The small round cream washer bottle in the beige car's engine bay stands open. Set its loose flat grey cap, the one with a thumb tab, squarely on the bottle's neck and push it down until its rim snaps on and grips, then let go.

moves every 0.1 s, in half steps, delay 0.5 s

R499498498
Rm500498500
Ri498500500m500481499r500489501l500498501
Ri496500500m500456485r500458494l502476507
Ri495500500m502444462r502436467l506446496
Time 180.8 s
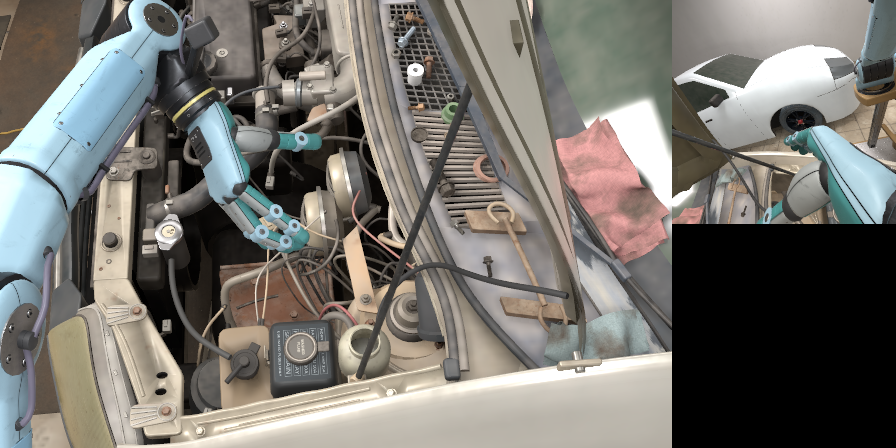C560 R491710380587548494487511401096t515488623i521606624m504606625r487607622l472604602e424670321

Rm502457456r503448447l507438468
Ri498500500m502481468r502477454l504461454
Rr501497475l502488462
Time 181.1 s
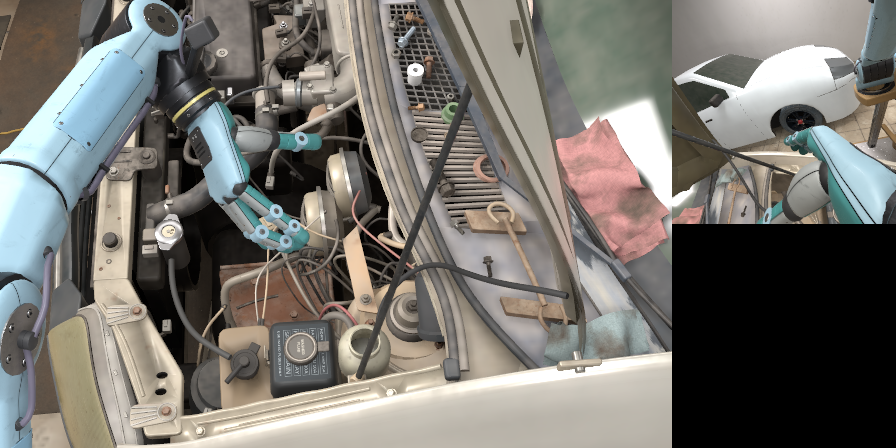C560 R491710380587548494487511401096t515488623i521606624m504601625r487605622l472604602e424670321

Rm500499494r500500493
Ri499500500m500500495r500499497l501500495
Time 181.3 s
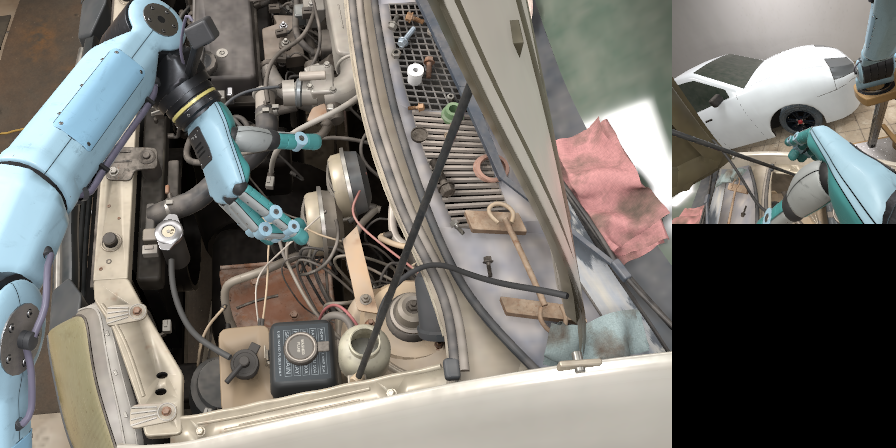C560 R491710380587548494487511401081t515488623i518606624m504563610r488564615l474579609e424670321

R495510497493494502500t500503501i499496501l500500498
R491528494484484504500t500507501i500493501r500500499
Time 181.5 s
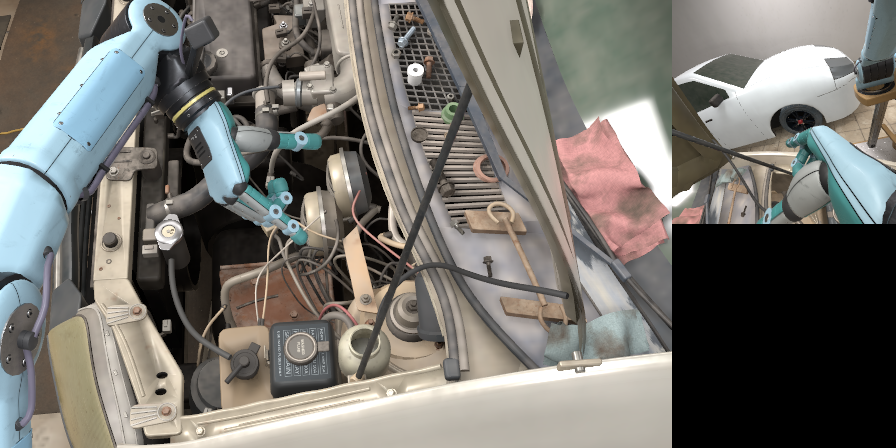C560 R491710380587548494487511401071t515488623i516604624m506544582r490540574l478538577e424670321

R499498498500500500500t500510501i500490501l500500499
Rt500511500i500490500
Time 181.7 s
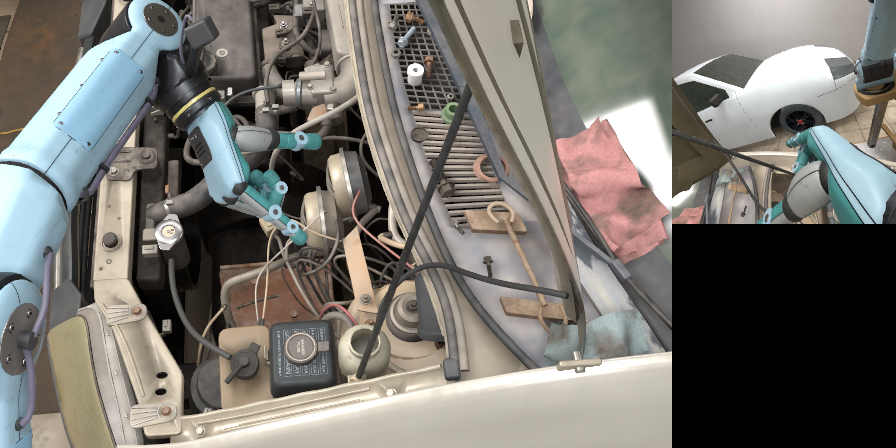C560 R491710380587548494487511401072t515488623i516605624m506543578r490540568l479539562e424670321

Rt500509499i500490496
Rt500509495i500490491
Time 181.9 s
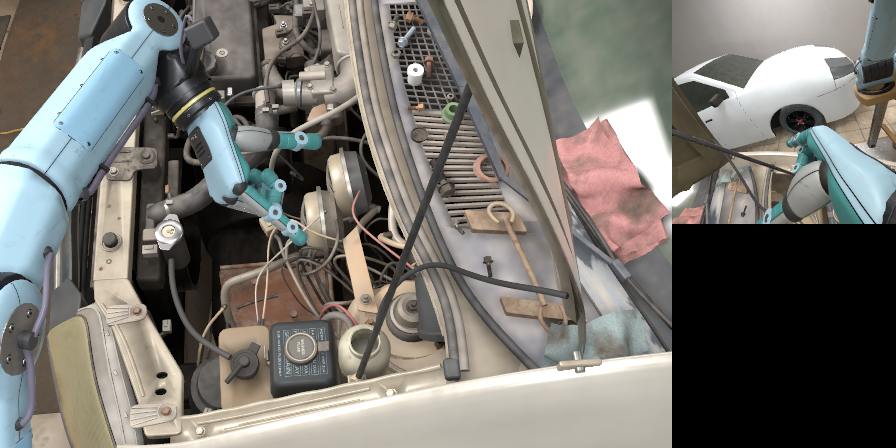C560 R491710380587548494488510401071t515488623i515604624m506544575r490540567l479539561e424670321

Rt500507494i500494493
Rt500505494i500496493
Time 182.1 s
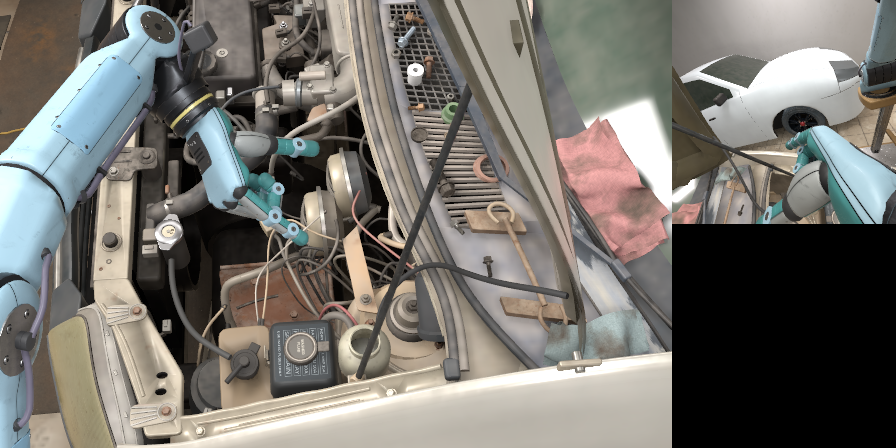C560 R490713379587549496492506401061t515494624i515598625m506544574r490540566l478539560e423669320

Rt500503494
R508506502494492500500t500503499i500498500
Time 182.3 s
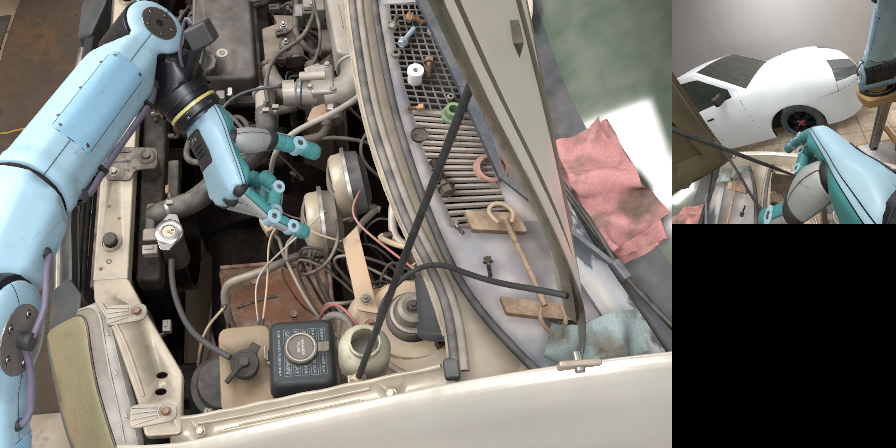C560 R491710379587548494488510401051t515501624i515591625m506544574r490540566l478539560e424670321

R523518506484480504500t500509498i501493499m500500498r500501498l501500498
R534530511478470506500t500502499i500498499m501500500r500500499l501500500
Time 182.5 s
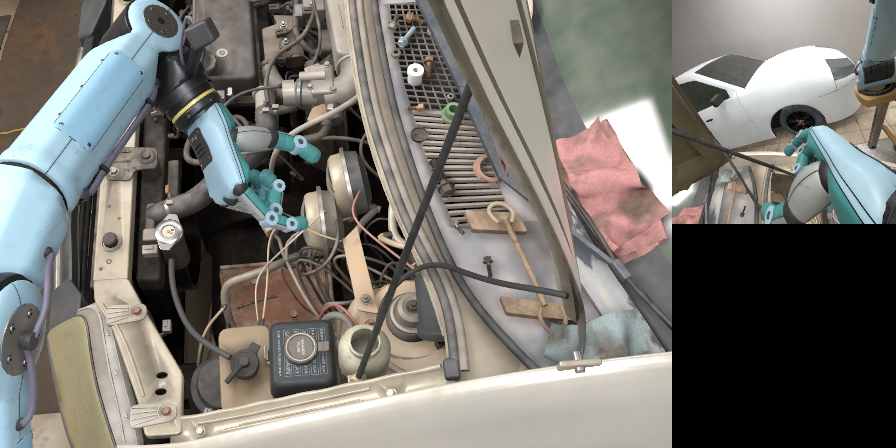C560 R491710379587548494488510401042t515507620i515584618m506544574r490540566l478539560e424670321

R538534512473466507500t500499497i500502499r500500501
R536536512471464509500i499505500m500500501r500500501l500500501
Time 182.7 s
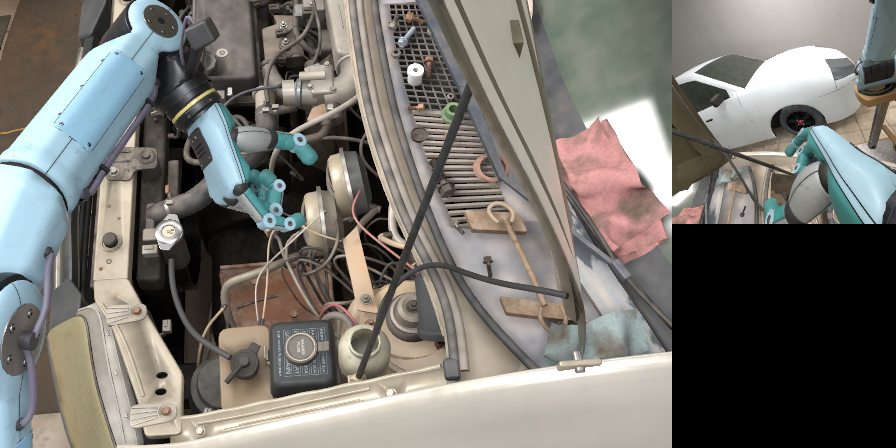C560 R491710379587548494488510401039t516509617i515583615m506544574r490540566l478539560e424670321

R532536511469464508500
R528534512469464508500
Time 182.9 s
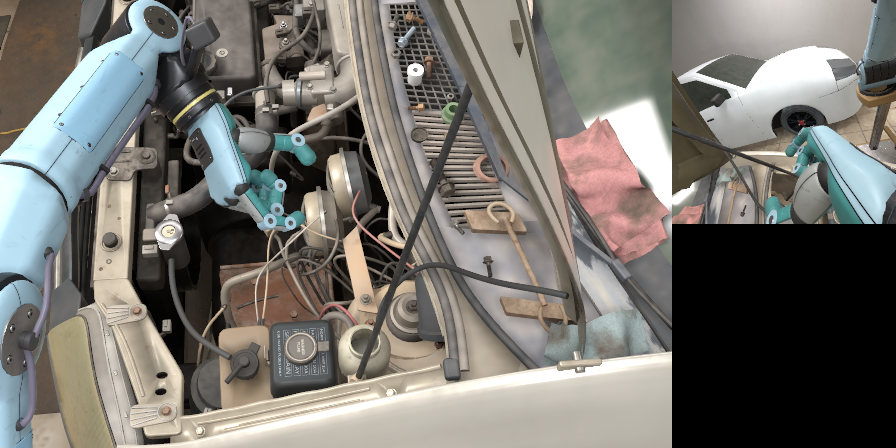C560 R492712380587549496492507401036t515511617i515581616m506544574r490540566l479539559e424670321

R524534513469464508500
R522534512469466508500
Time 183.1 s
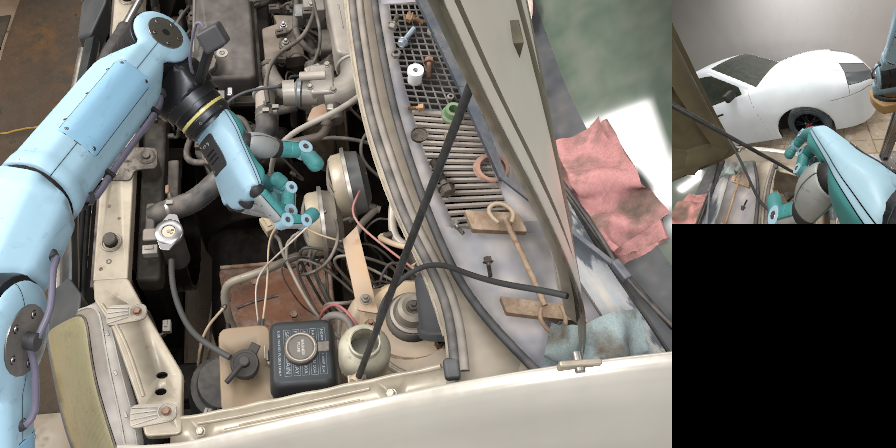C560 R496715382586551501501499400034t515513615i515580614m507544574r490540566l479539559e425670320

R518536509468466510500
R516536510466466510500
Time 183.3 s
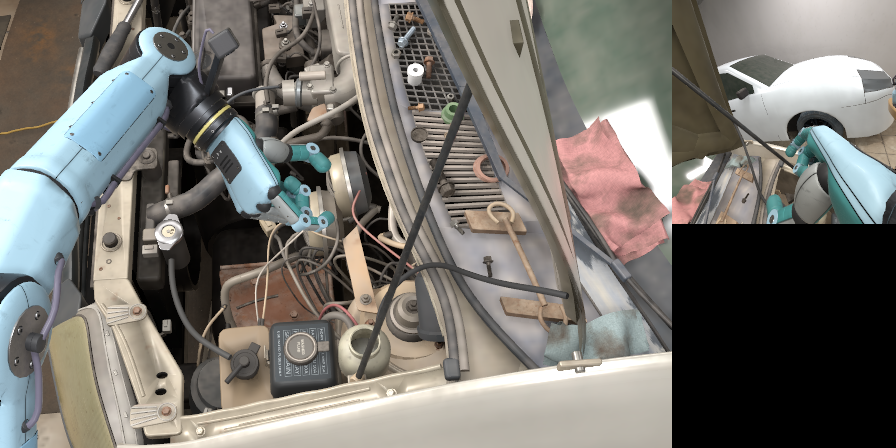C560 R499718383585553505512490401037t515511614i515583615m506544574r490540566l479539560e426670320

R512536509466466510500
R510536509467466508500
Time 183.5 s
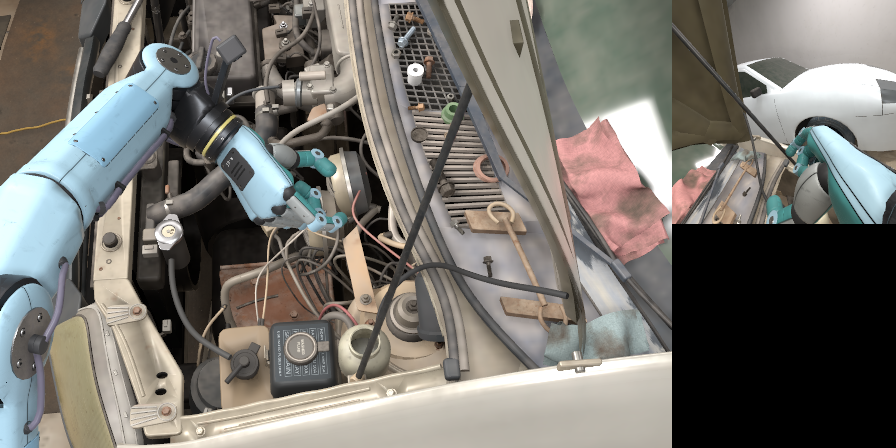C560 R501722384582556509523481404038t515511614i515583615m506544574r490540566l479539560e426669320

R506536508467468508500e497494495
R505538505466468510500e497496495
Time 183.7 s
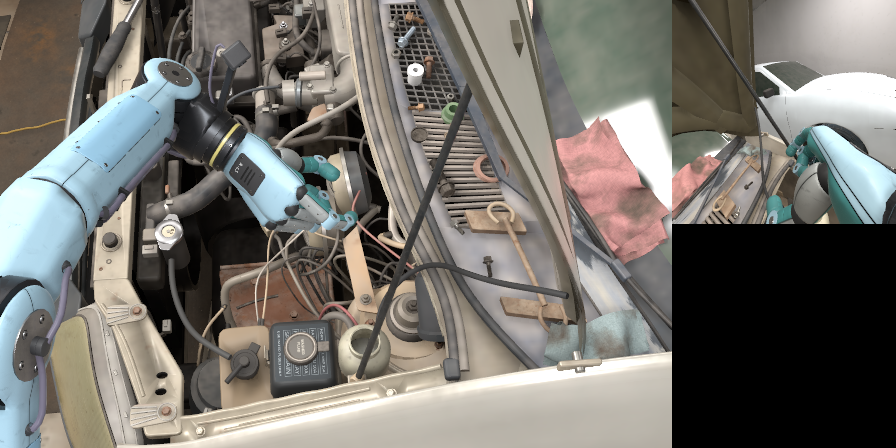C560 R503725385580559511533473409038t515511614i515583615m506544574r490540566l479539560e427669319

R503540505466468510500
R501540504466468510500
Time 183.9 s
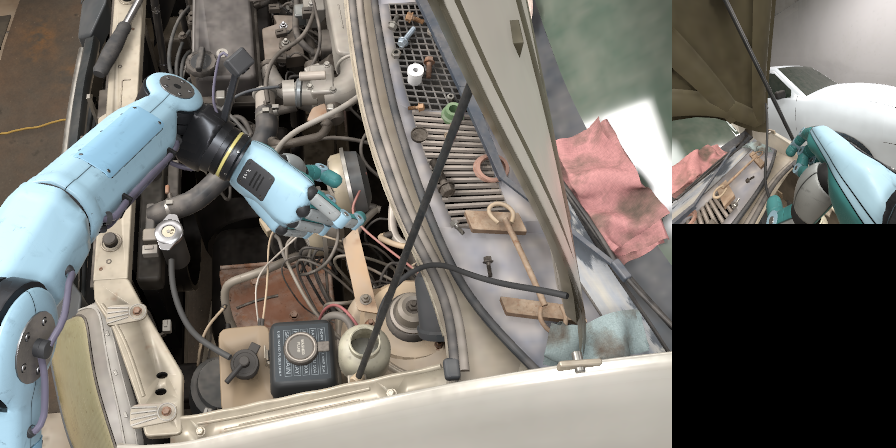C560 R504728387577563513543465416038t515511614i515583615m506544574r490540566l479539560e428669319

R497540503466468510500
R495540503466468510500
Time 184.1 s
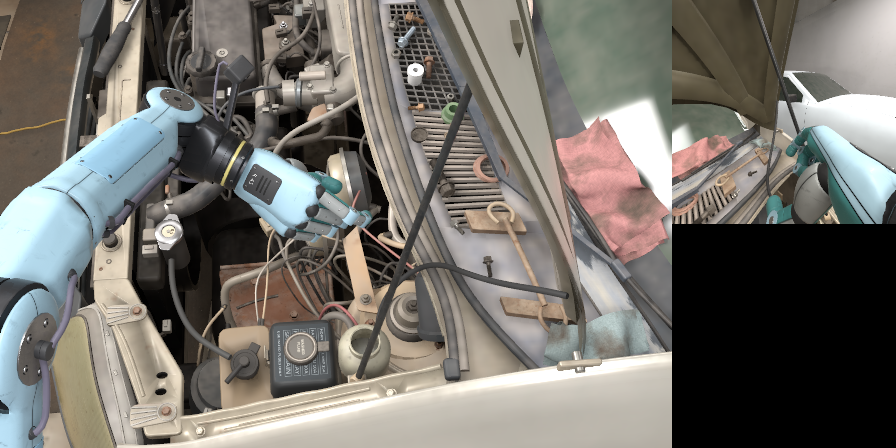C560 R505732387574566514551458425038t515511614i515583615m506544574r490540566l479539560e428668318

R494544500466468510500
R492544500467468508500
